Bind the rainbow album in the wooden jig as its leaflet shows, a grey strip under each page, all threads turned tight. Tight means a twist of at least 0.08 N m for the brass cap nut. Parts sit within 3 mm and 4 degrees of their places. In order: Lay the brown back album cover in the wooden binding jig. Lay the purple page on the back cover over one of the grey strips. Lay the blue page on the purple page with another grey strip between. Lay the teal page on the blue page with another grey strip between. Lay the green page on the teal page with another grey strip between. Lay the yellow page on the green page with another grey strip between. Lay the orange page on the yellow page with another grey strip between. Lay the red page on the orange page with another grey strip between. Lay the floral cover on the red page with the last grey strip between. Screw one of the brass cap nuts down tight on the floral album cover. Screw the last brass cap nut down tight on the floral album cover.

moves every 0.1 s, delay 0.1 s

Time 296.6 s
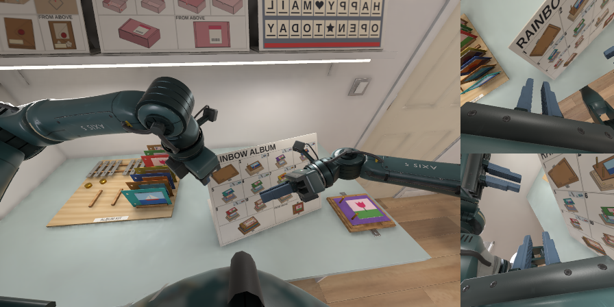C539 R519583308409536482513568572020e621541271 L483573317509595528575513435016e403534306 E504539

B497529496
B497527497
B498525497
B498522497
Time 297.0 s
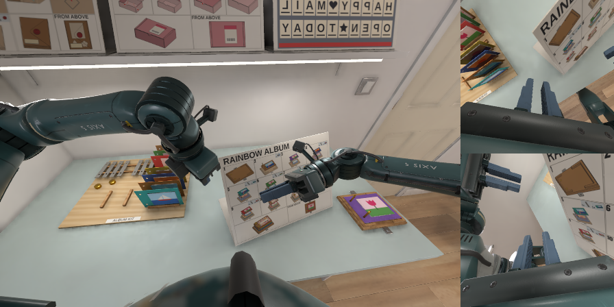C539 R519583308409536482513568572020e623541271 L483573317509595529575513435016e404534306 E504539

B498519497
B499516498
B499514499
B499511499
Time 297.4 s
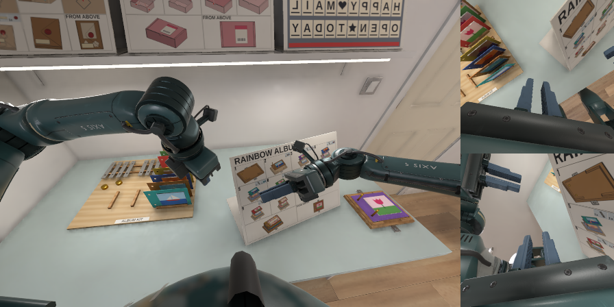C539 R519583308409536482513568572020e622541271 L483572317509595529575513435016e404534306 E504539

B499508499
hold
B500501500
hold
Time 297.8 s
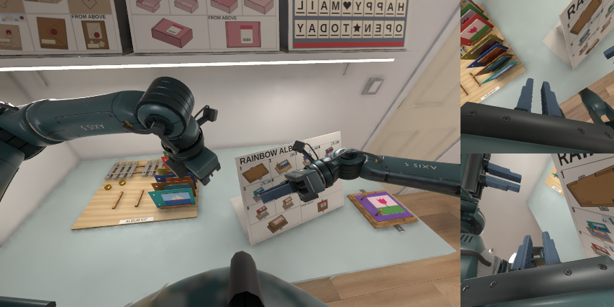C539 R519583308409536482513568572020e623541271 L483573317509595529575513435016e405534306 E504539

hold
hold
R497491502503499500500 L494504505499503501500
R493481506506498500500 L486510512498507502500
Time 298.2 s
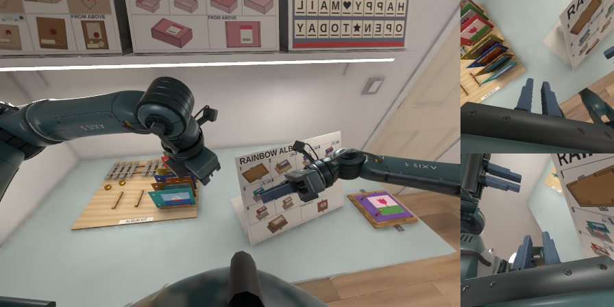C539 R519583309409536482513568572020e623540272 L483573317509595528575513435016e403534306 E504539

R486470511511496500500 L475517521496512503500
R481463515514495500500 L467523528495516504500
R475463520516494500500 L463525532495518504500
R470469524516494500500 L463526532495518504500
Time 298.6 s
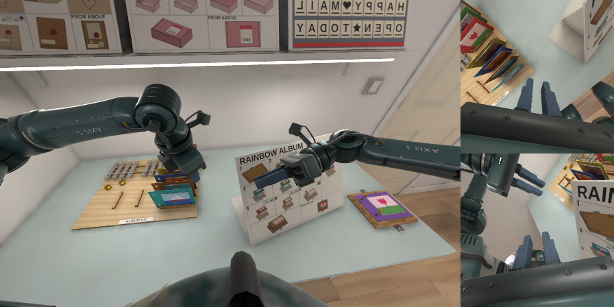C539 R512569314410539483508555583020e618534278 L472581327508597521560513421016e393540299 E504539

R465478528516494500500e469484532 L463526532495518505500
R461485532516494500500 L463525532495519505500
R458489534517495500500 L463525532495519505500
R457492535517495500500 L463525531495518505500
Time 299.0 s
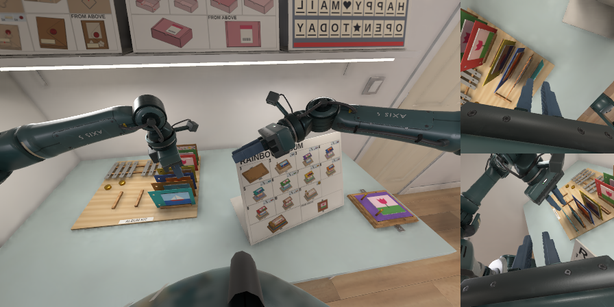C539 R497560326412544484500533594020e603529292 L455591341505599512536510407016e389544295 E504539

R457493536517494500500 L466522529496517504500
R458493535516495500500 L471519525497514503500
R463493530514496501500 L480513517498510503500
R471495524511497501500 L489507510499506502500
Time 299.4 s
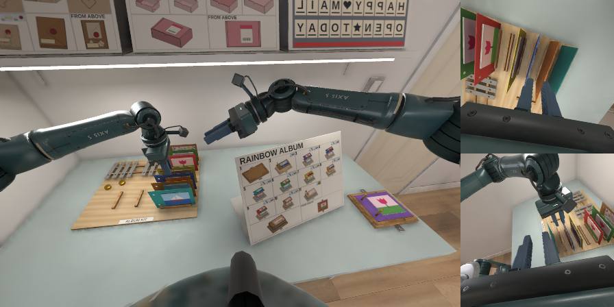C539 R479557341413548488491510599020e584529303 L442601353501600505514505401016e389547295 E504539

R483497515507498500500 L496502505
R492499508504499500500
hold
hold
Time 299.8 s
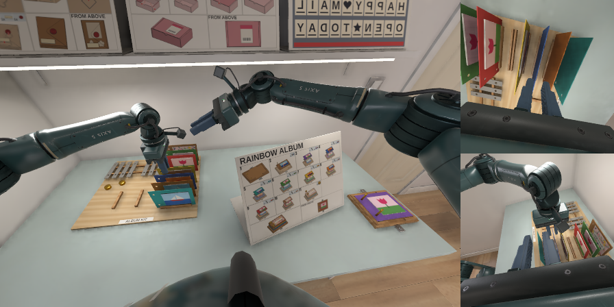C539 R472556347413548489488501599020e578530305 L440602355500600505511505401016e390547295 E504539

hold
R500500500 L500500500
hold
L500502500
L501505500501500500500e500499500
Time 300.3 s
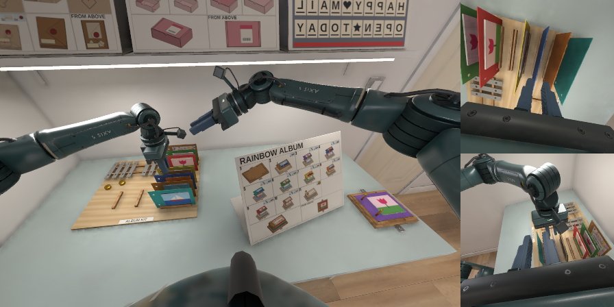C539 R472556347413548489488501599020e578530305 L440602355500600505511505401016e390547295 E504539

L502511501502501500500
L502516502502501500500
L502520502
L501521502501500500500
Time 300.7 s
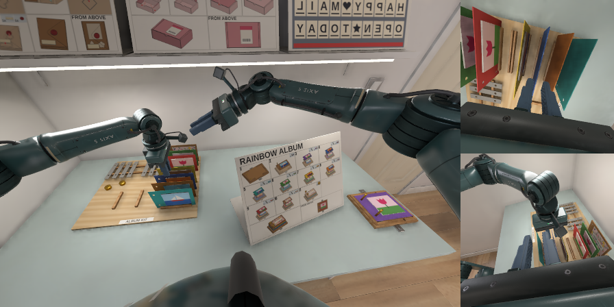C539 R472556347413548489488501599020e578530305 L440607355500600507510507401016e390549295 E504539

L500521502
L499519501
L500514501
L500507501
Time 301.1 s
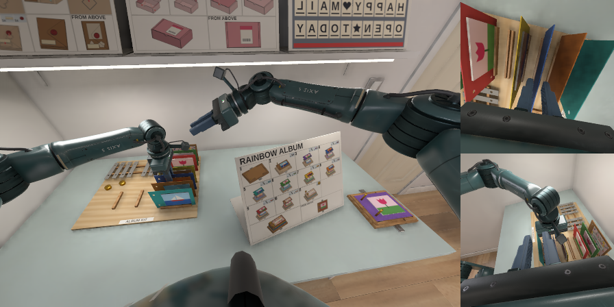C539 R472556347413548489488501599020e578530305 L440616356500600508510508401016e391552296 E504539

L500502500
L500500500
L500500500500500500484
hold
hold
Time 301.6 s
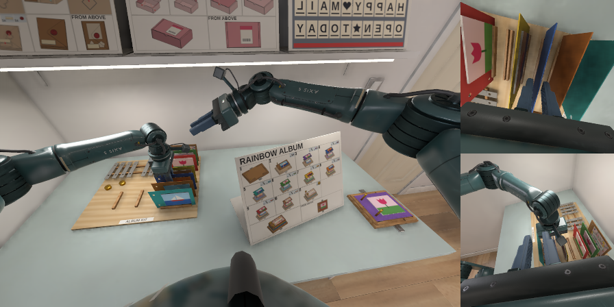C539 R472556347413548489488501599020e578530305 L440617356500600508510508401011e391553296 E504539

hold
hold
hold
hold
hold
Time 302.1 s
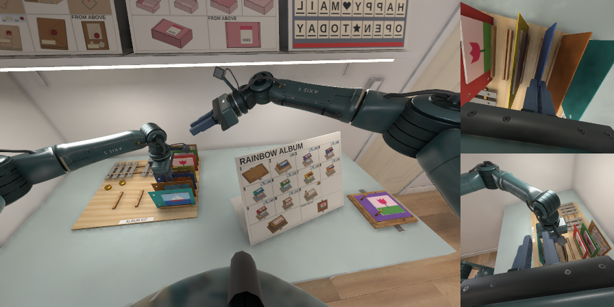C539 R472556347413548489488501599020e578530305 L440617356500600507510507401003e391553296 E504539

R500506501 L500496501
R501512501 L499492501
R501519501 L494487501
R502522501500501500500 L486485500
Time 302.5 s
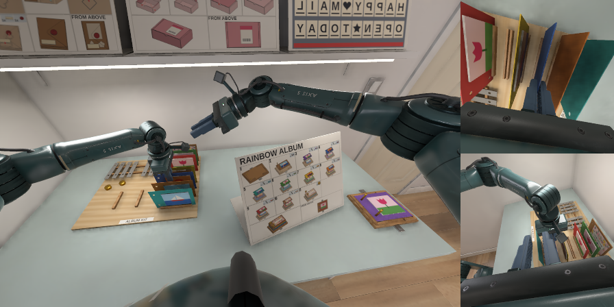C539 R472561347413548489488501599020e578532305 L440614356500600507510507401003e390551295 E504539

R501519501 L470484498
R501512501 L456485495
R500506500 L448486494500500499500
R500502500 L447487494
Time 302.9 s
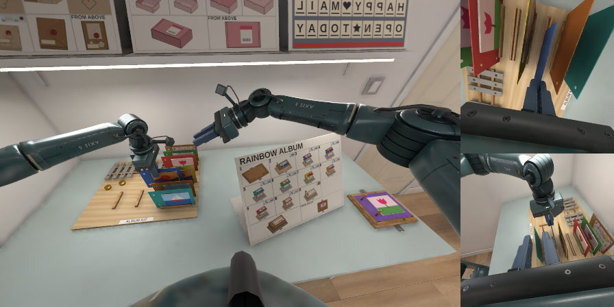C539 R473566347413548490489501599020e579536305 L423607354500600508510508401003e382548287 E504539

L447487494
L448486493
L455482489500500499500
L466478482499500497500
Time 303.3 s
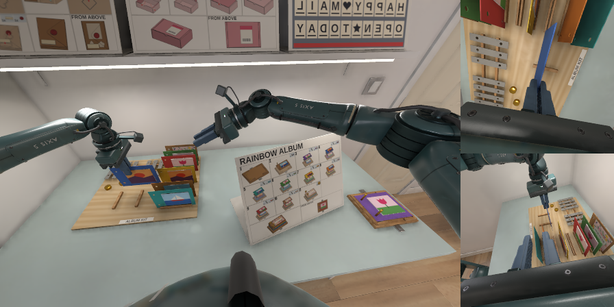C539 R473567347413548490489501599020e579536305 L401601351501600508510508401003e374545275 E504539

L480472473499500495500
L493469466499500494500
L505469466499500493500
L515471472499500492500
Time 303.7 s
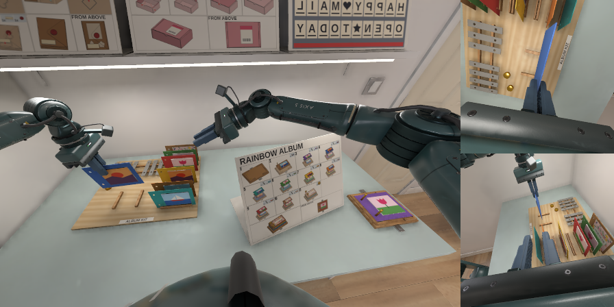C539 R473566347413548490489501599020e579536305 L397589338509599508510507401003e369542263 E504539

L527476482498501491500
L537482492498501491500
L546488503498500492500
Re499500500 L552492510499500492500e509498526
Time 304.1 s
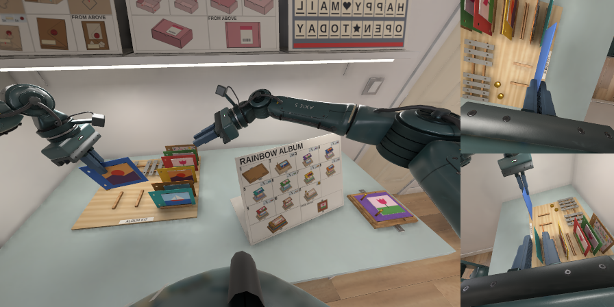C539 R473567347413548490489501599020e579536305 L411580334521598506510504401003e369541263 E504539

Re499495500 L556494514499500492500e511498530
L556494515499500491500e514499531
L554495514499500491500
L549495513500500493500
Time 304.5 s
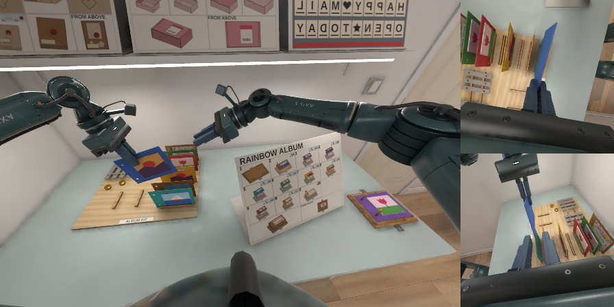C539 R473566347413548490489501599020e578534305 L435578340533594504510501401003e375541277 E504539

L537496510500500495500
L525497506500500496500
L512499503
hold
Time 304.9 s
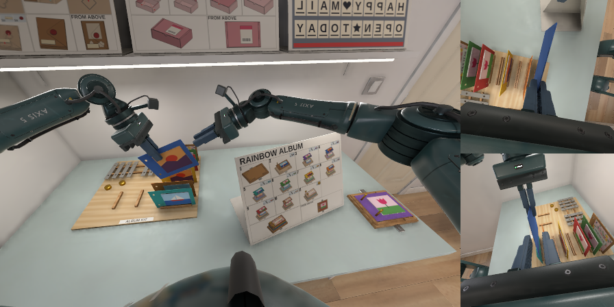C539 R473566347413548490489501599020e578534305 L447577343538592504510500401003e378541283 E504539

hold
hold
R498501498
R495503495
R491506492499500500500
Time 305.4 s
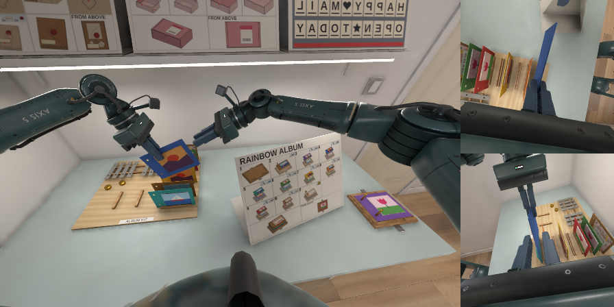C539 R472567347413548490489501599020e578534305 L447577343539592504510500401003e379541283 E504539

R487508491
R484509494499500500500
R484509496
R485508498
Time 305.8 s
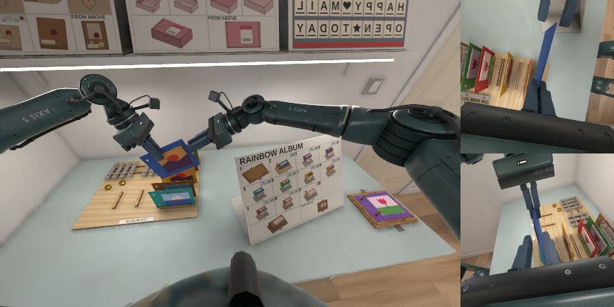C539 R467570344413548489489502599020e574536306 L447577343538592504510500401003e379541283 E504539

R487507498
R492505499
R497502500
hold
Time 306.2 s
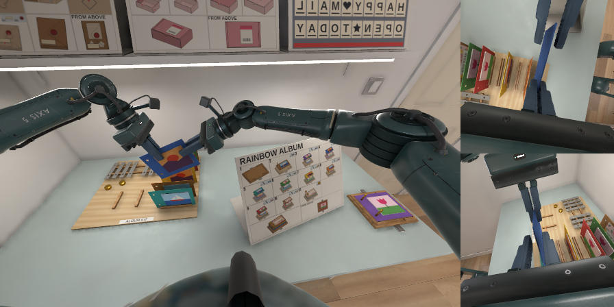C539 R462573343413548489489502599020e572537307 L447577343538592504510500401003e379541283 E504539

R500499500500500500480
hold
hold
hold
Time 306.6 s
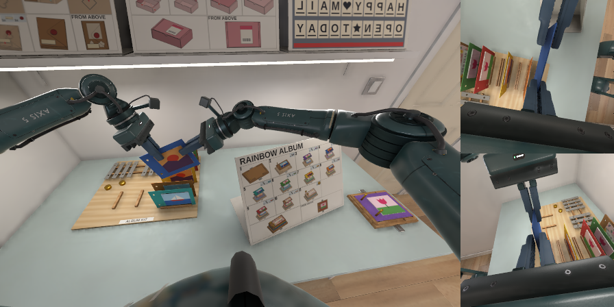C539 R462573343413548489489502599004e572537307 L447577343538592504510500401003e379541283 E504539

hold
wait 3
L500500500500500500518
hold
hold
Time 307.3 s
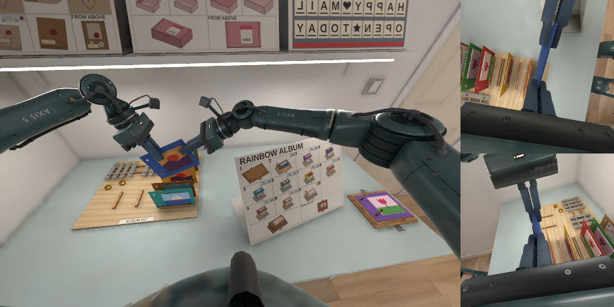C539 R462573343413548489489502599004e571537307 L447577343539592504510500401007e379541283 E504539

hold
hold
hold
L499497500
L497491500
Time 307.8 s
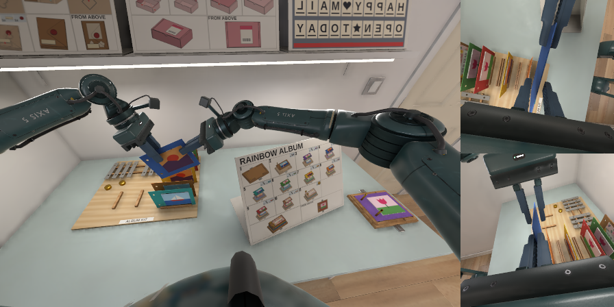C539 R462573343413548489489502599004e572537307 L447576343538592504510500401021e379541283 E504539

L492486500
L488483500500498499500
R503499496498500501500 L483491502500494499500
R508495489496501501500 L479506505501488500500
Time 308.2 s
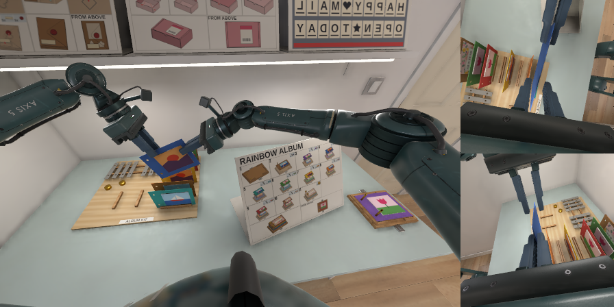C539 R463572343413548489489503599004e572537307 L442571343539592506514500401021e377540281 E504539

R516489479492503500500 L477521507501484500500
R524483466487504500500 L475529509501481499500
R531480457484504501500 L473532512501480499500
R532480454482503501500 L473531516502480500500
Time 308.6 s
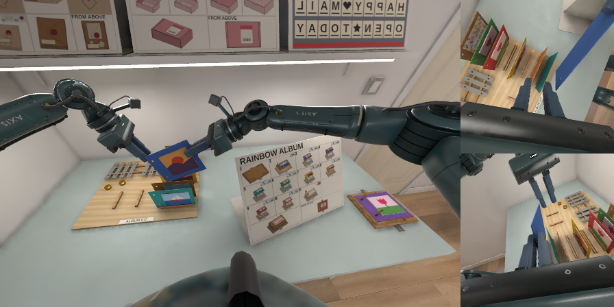C539 R472566330412545488497519598004e586531302 L431581347538591516539500408021e373542273 E504539

R535484461482504501500 L473529518502480500500
R537490467483504500500 L473527521502480500500
R541497476483505500500e539497473 L473526523501480499500
R545505484483505500500 L473524524502480499500
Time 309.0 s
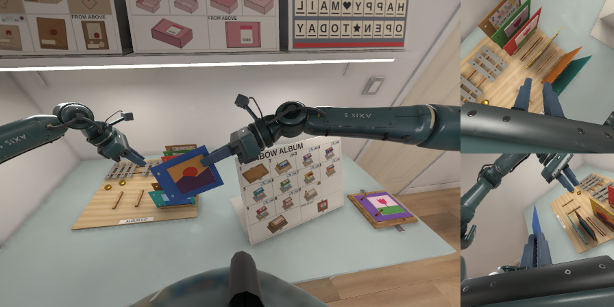C539 R487562316410541484504543590004e603528292 L420593356532590529564502423021e372545271 E504539

R548512492483505501500 L473524525502480499500
R551518497483506501500 L473524525501480500500e503502506
R552521500483506500500 L473524525501480500500
R553521501483505500500 L472523525502480500500
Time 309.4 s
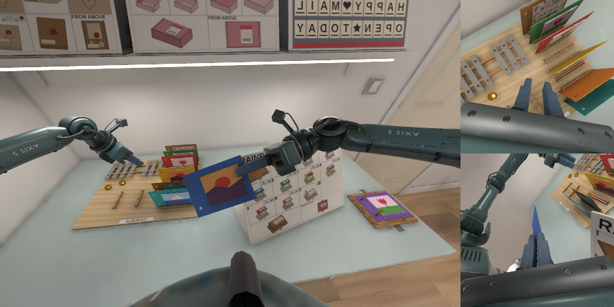C539 R506567314409537483510561579004e615533282 L409602365525589537581502442021e373546272 E504539

R553522501483505500500 L471525524502480499500
R553522501482506500500e517509473 L472524524502481499500
R553522501483506500500 L473524524501481500500
R552521501483506500500 L472524524501480500500
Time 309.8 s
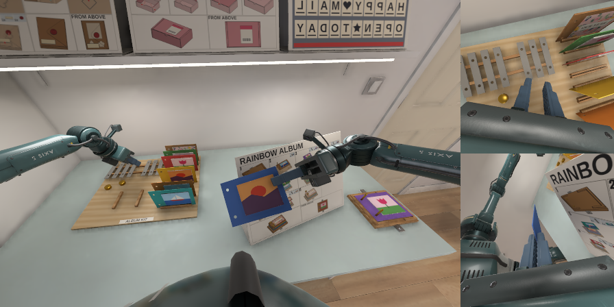C539 R531576314407531482516580557004e626539266 L396613376513588546596501471021e376550278 E504539

R552522501483506500500 L472525524501480499500
R552521502483506501500 L472524524502480499500
R553521502483506501500 L475522522502482500500
R553522501483505500500e503504492 L478518519501484500500
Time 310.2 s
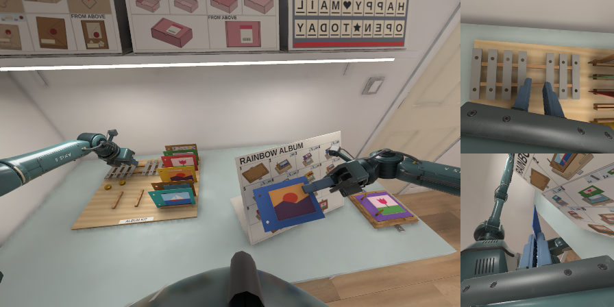C539 R550584314405526483519591537004e629542260 L385622385502587549600500496021e381554284 E504539

R552522501484505500500e501503497 L485513513501489500500
R552521502484506500500e500505500 L492507508501494500500
R547519501485505500500e499508502 L497503503501497500500
R538516501487504500500e498507504 L499500501
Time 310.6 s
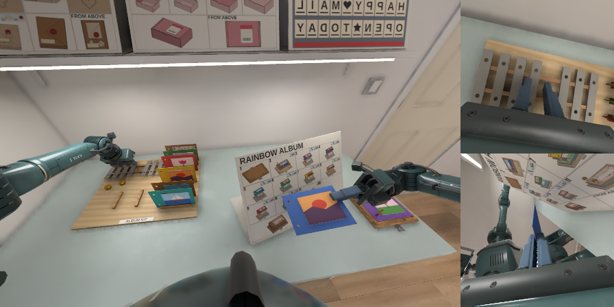C539 R575594315403522486521597510004e630544257 L379627390496587550600499510021e387558290 E504539

R527512501491503500500e497503507
R514506501495502500500e498501505
R505503501e499501502
L500501500
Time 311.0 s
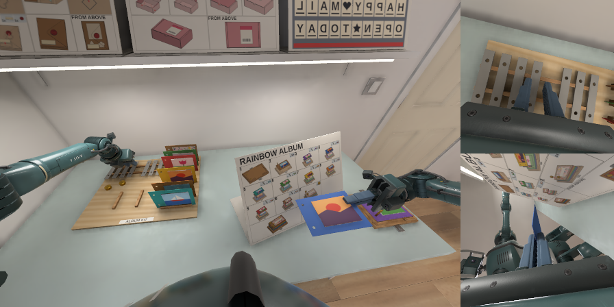C539 R582598315403520487521598500004e629546259 L379627390496586550599499510021e387558290 E504539

hold
R500499500
hold
L500501500
L499503499
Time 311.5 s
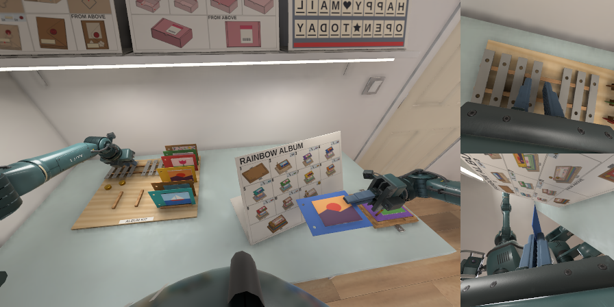C539 R582598315403521487521598500004e629546259 L379627390496586550599499510021e387558290 E504539

L499507498
L498510498
L498512498
L499510499
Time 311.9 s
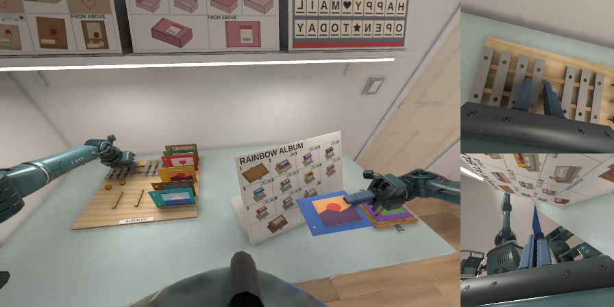C539 R582598315403521487521598500004e629546259 L378631389495586550599499510021e388560290 E504539

L500507500
hold
hold
hold
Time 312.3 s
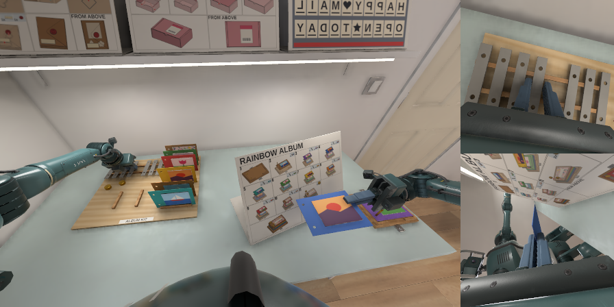C539 R582598315403521487521598500004e629546259 L379633389496586550599499510021e388561291 E504539

L500500499500500500487
hold
hold
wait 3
L500498500
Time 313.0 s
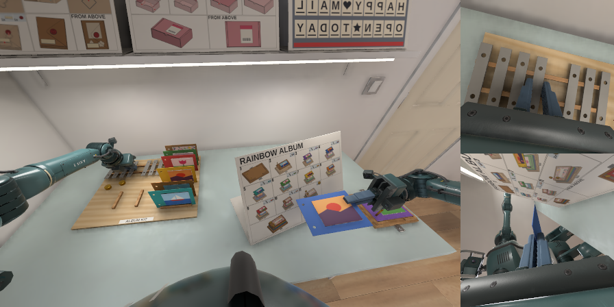C539 R582598315403521487521598500004e629546259 L379633389496586550599499510018e388561290 E504539

L500494500
L500485500
L500475501
L500462501
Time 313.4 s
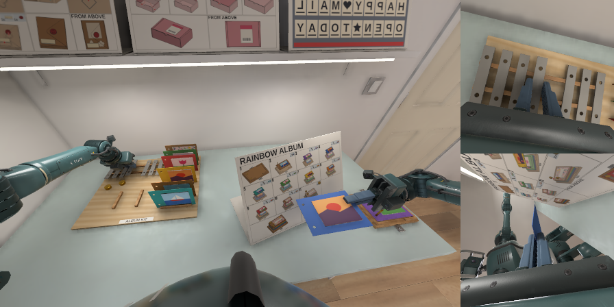C539 R582597315403521487521598500004e629546259 L379627389496586550599499510018e386558289 E504539

L500452500
L500448500499500500500
L500451500
L501462501
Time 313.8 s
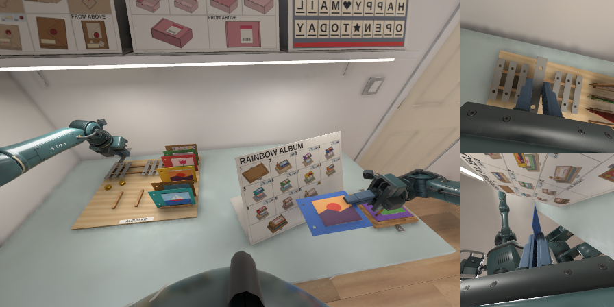C539 R582598315403521487521598500004e629546259 L378606389495587550599499510018e382550287 E504539

L500474500e498487500
L500487500
hold
L500501500
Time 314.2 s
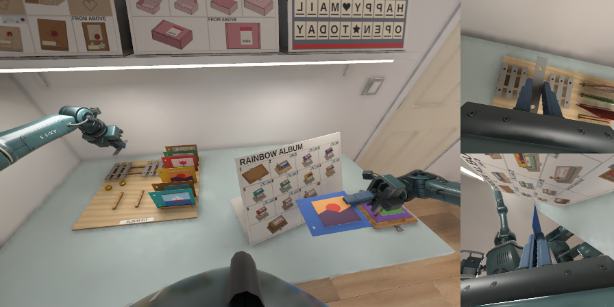C539 R582598315403521487521598500004e629546260 L378600389495587549599499510018e382547287 E504539

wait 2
B500499500
B500497500
B501495501
B501492501
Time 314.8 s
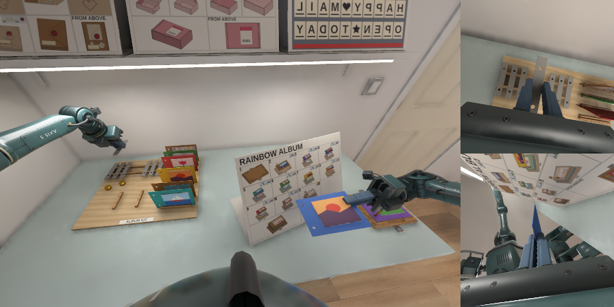C539 R582598315403521487521598500004e629546260 L378600389496587549599499510018e382547287 E504539

B501488501
B501485502
B502483502
B502480502
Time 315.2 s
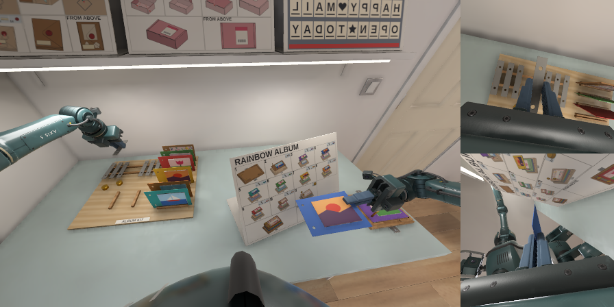C539 R582598315403521487521598501004e630546260 L378600389495587550599499510018e382547287 E504539

B502478503
B502475503
B502473503
B503471503
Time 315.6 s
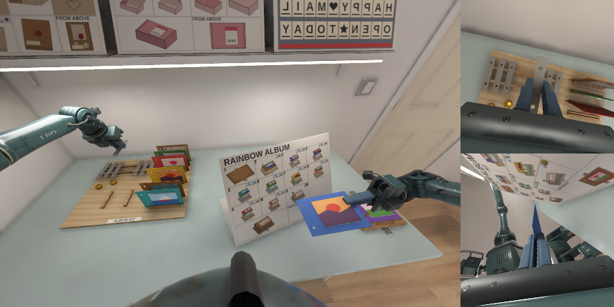C539 R582598315403521487521598500004e630546260 L379600389496587550599499510018e383547287 E504539

B503469504
B503467504
B503465505
B504464505
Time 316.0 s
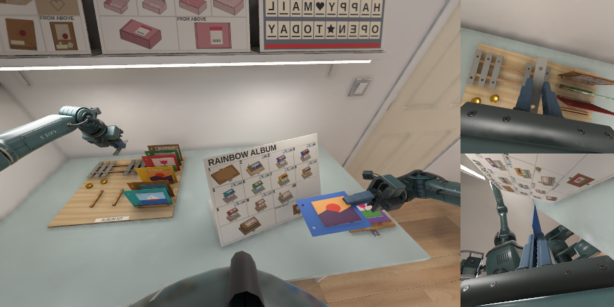C539 R582598315403521487521598500004e629546259 L378600389496587549599499510018e382547287 E504539

B504462504
B504461504
B503461505
B503461505
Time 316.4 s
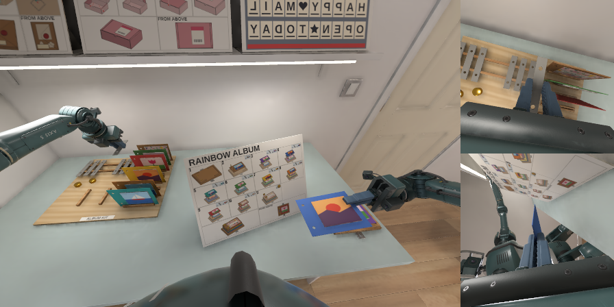C539 R582598315403521487521598500004e629546259 L378600389495587549599499510018e382547287 E504539

B504460505
B504459505
B504459505
B504460505
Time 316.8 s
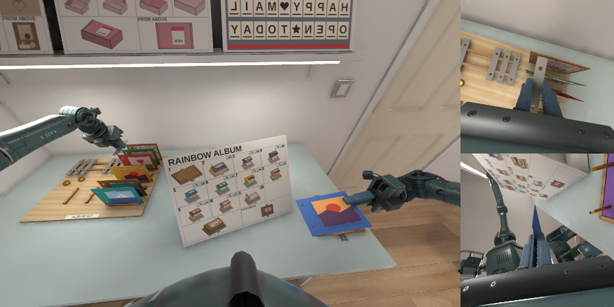C539 R582598315403521487521598500004e631546260 L378600389495587549599499510018e384547286 E504539

B504460505
B504461504
B503462504
B503463504
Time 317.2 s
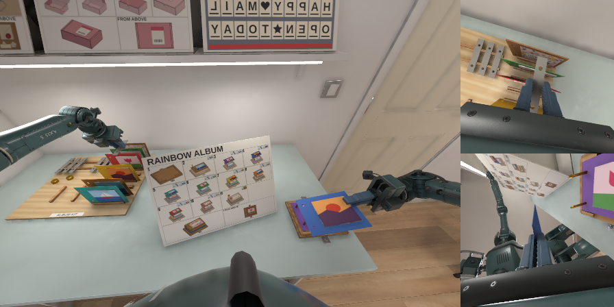C539 R582598315403521487521598500004e631546260 L378600389495587550599499510018e383547286 E504539

B503464505
B504466504
B503467504
B503469504
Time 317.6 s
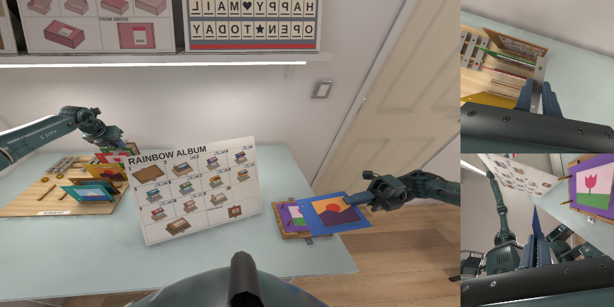C539 R582598315403521487521598500004e630546260 L378600389495587550599499510018e383547286 E504539

B503471504
B503474503
B502476503
B502478502
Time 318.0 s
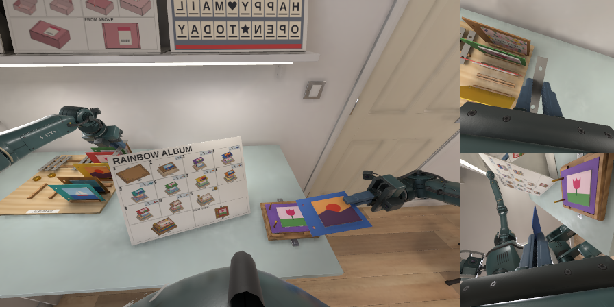C539 R582598315403521487521598500004e630546260 L378600389495587549599499510018e383547286 E504539

B502481502
B501484502
B501487502
B501489501
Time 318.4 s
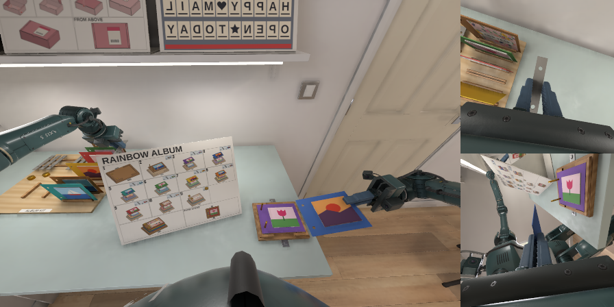C539 R582598315403521487521598500004e629546260 L378600389495587549599500510018e382547286 E504539

B501492501
B500495501
hold
hold
